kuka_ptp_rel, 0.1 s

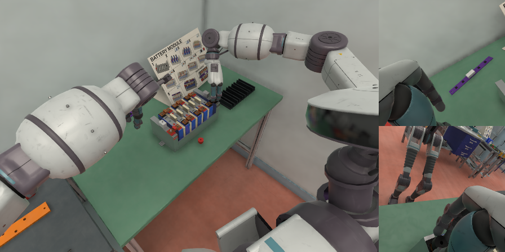R joints 119 34 -99 71 129 -97 -111, 754 -169 153, 0 0 -100, -85 53 0, 20, tips 21 37 154, 34 77 155, 9 77 155. L joints 146 63 -107 128 68 -86 87, 640 260 308, 1 0 -100, -93 -36 0, 11, tips 22 -36 153, 23 -81 155, 9 -54 93. Torso joints 436. Base. Camera 101 331 850, 58 -32 -75, -50 -87 -2

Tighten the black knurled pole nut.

R: PTP_REL {A1 0.22, A2 1.75, A3 -0.22, A4 1.67, A5 1.00, A6 4.04, A7 5.39}
R: GRIP(3.5)
R: SET_thumb({thumb_x 0.8, thumb_y 8.3, thumb_z -1.7})
R: SET_index({index_x -0.9, index_y -4.2, index_z -0.8})
R: SET_middle({middle_x -0.3, middle_y -0.4, middle_z -1.6})
L: PTP_REL {A1 0.05, A2 -0.06, A3 0.03, A4 0.05, A5 0.04, A6 -0.08, A7 0.07}
L: GRIP(11.4)
